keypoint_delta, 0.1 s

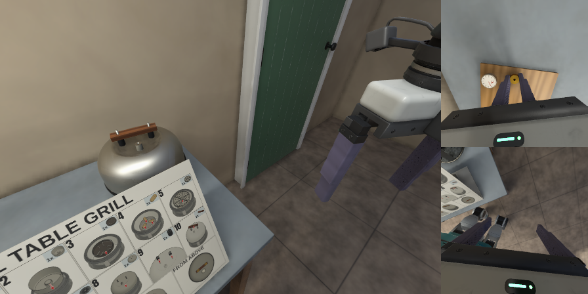R 230 238 192, 0 100 0, 99 0 16, 128. L -791 528 98, 0 100 0, 63 0 -78, 24. Base. Camera 551, 0 63 77, 100 0 0

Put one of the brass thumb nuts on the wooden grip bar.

L500500500496500505504500495 B500500500
